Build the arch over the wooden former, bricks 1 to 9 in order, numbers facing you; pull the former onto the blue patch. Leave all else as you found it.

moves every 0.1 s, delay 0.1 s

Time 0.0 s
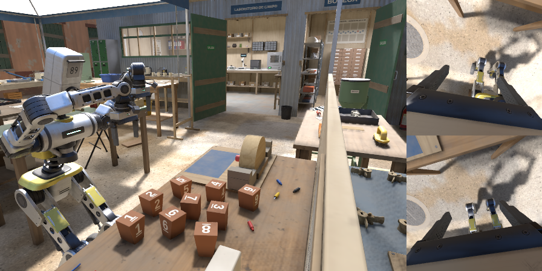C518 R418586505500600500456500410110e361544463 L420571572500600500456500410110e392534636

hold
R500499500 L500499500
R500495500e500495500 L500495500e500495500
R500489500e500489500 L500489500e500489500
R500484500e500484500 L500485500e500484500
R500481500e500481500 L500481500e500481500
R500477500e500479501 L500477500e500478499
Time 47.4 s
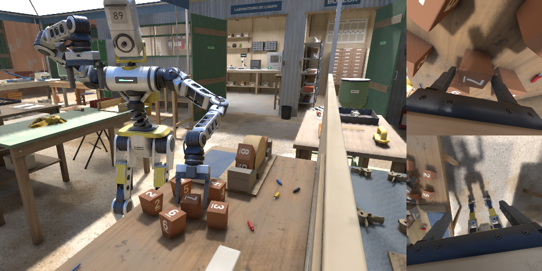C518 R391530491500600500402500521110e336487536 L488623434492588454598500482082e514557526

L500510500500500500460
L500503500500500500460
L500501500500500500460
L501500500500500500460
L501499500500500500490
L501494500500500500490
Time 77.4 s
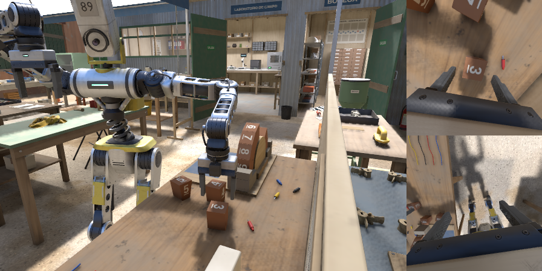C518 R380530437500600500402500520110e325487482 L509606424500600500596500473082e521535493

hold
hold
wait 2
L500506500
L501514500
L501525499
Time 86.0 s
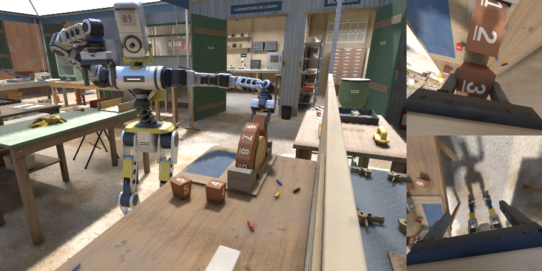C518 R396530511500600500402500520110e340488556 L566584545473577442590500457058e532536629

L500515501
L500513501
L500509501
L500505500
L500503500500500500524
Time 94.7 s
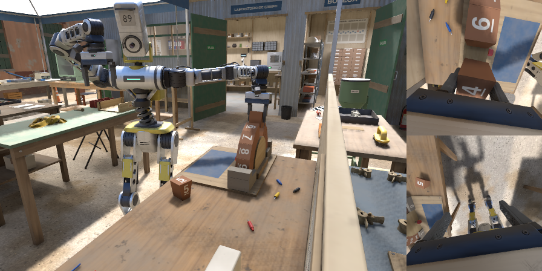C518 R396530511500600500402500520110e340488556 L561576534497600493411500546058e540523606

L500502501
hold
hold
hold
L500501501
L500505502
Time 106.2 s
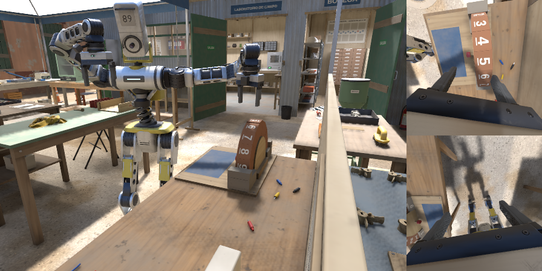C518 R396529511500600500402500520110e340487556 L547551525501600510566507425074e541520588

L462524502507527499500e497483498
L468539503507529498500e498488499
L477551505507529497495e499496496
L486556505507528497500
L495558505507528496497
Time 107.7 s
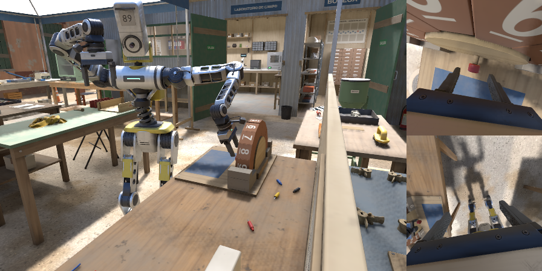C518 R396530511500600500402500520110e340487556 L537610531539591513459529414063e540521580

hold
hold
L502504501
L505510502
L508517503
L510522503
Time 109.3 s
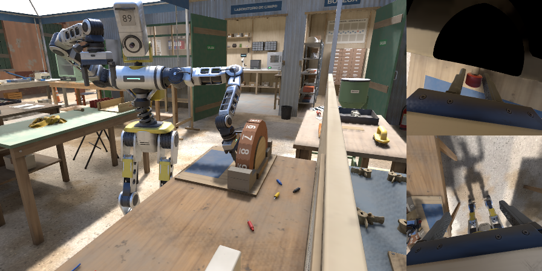C518 R396530511500600500402500520110e340487556 L543623533538592512459529414030e540525577

hold
L499500500
L498500500
L496500501
L494500502
L492500504
L491501504
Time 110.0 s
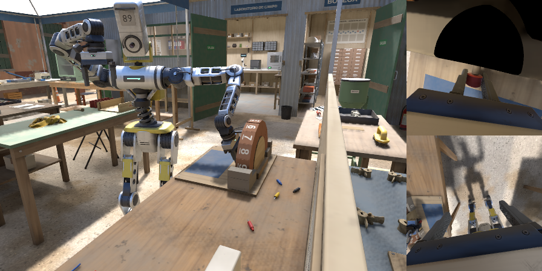C518 R396530511500600500402500520110e340487556 L541623533538592512459529413030e540525578

L491501505
L490501505
L490501505
L490501505
L490501505501500500500
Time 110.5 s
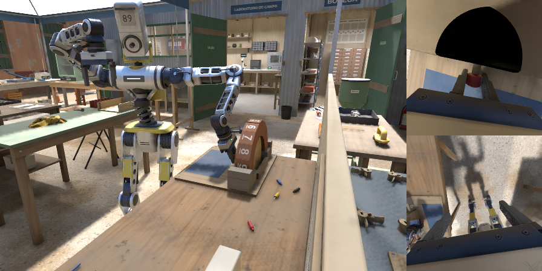C518 R396530511500600500402500520110e340487556 L537623535538592512459528413030e540525578

L490501505
L490501505
L490501505
L490501506
L490500506
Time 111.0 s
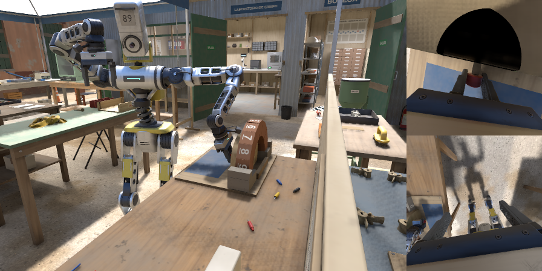C518 R396530511500600500402500520110e340487556 L533623537539591512459528413031e540525577

L489500506
L490500505
L490500505
L489500505
L487500507
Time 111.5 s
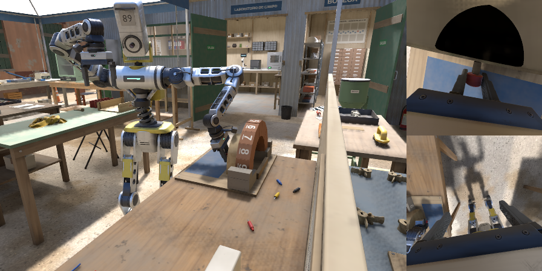C518 R396530511500600500402500520110e340487556 L529623539538592512459528413031e540526577

L485501508
L481501509
L477500511
L475500512
L474500513
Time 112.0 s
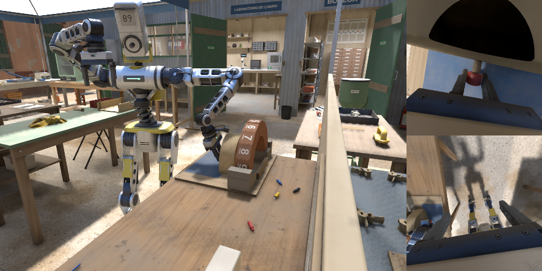C518 R396530511500600500402500520110e340487556 L518623544538592512459529413031e540528576

L474500513
L475500513
L477500511
L481500509
L486500506
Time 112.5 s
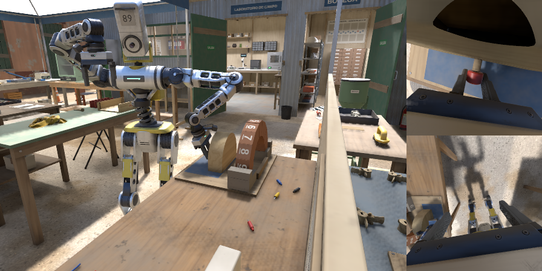C518 R396530511500600500402500520110e340487556 L506623550538592512459529413031e539535573

L491500504
L496500502
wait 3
L500500500500500500531
hold
hold
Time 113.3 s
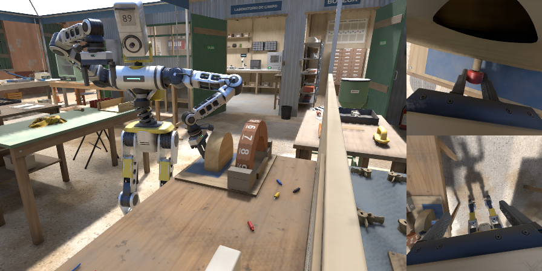C518 R396530511500600500402500520110e340487556 L504623551538592512459528413030e538536573

hold
hold
hold
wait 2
L499497500
L497493499
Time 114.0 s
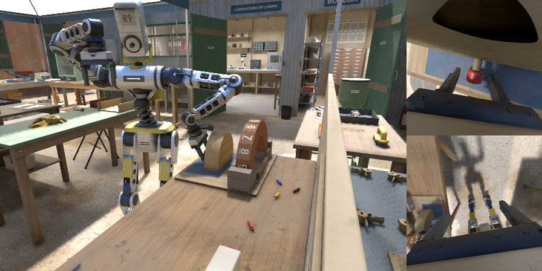C518 R396530511500600500402500520110e340487556 L504623551538592512459529413062e538536573

L494484498
L492474498
L492466498
L494462498
L496465499
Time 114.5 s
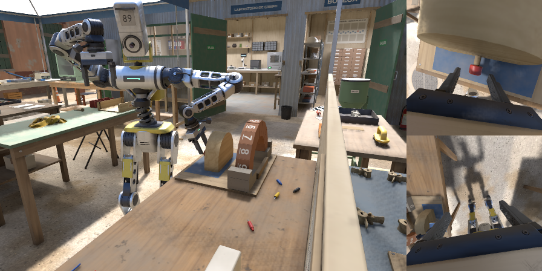C518 R396530511500600500402500520110e340487556 L500610550538592512459528413062e539532574

L499473500
L500484500
hold
hold
hold
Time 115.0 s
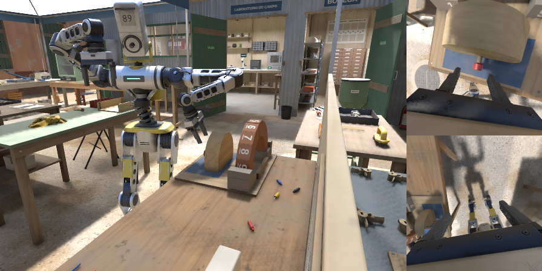C518 R396530511500600500402500520110e340487556 L499600550538592512459529413062e539528575

hold
hold
hold
L500501499
hold
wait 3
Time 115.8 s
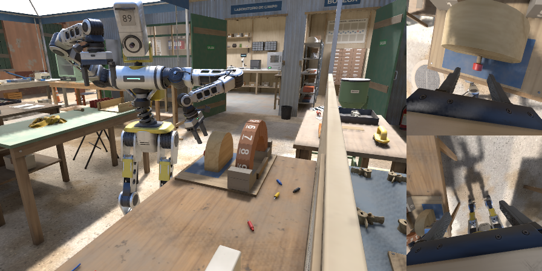C518 R396530511500600500402500520110e340487556 L499600550538592512459529413062e539529575

hold
hold
hold
hold
hold
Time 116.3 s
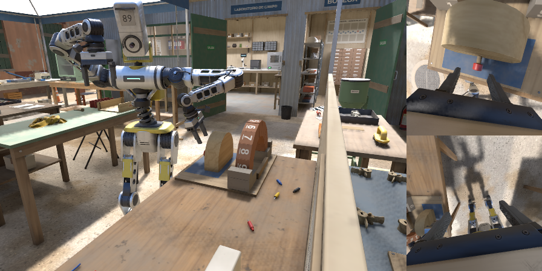C518 R396530511500600500402500520110e340487556 L499600550538592512459529413062e539529575

done
